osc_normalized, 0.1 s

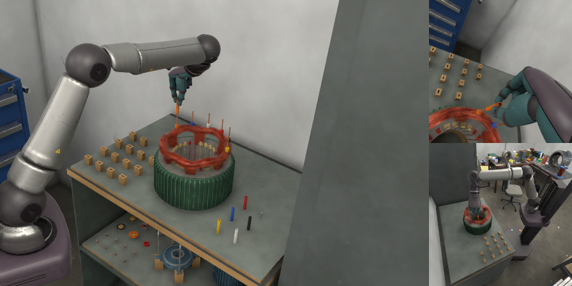R 569 245 285, -1 1 -100, -9 100 1, 0, tips 15 37 124, 16 56 125, 6 45 64, -10 41 58, -22 42 52. Base. Camera 18 -918 951, 43 72 -54, 88 -47 7

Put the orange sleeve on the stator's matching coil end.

[-0.003, 0.003, -0.018, 0.000, 0.000, 0.000, 1.00, 0.000, 0.000, 0.000, 0.000, 0.000, 0.000, 0.000, 0.000, 0.000, 0.000, 0.000, 0.000, 0.000, 0.000, 0.000, 0.000, 0.000, 0.000]
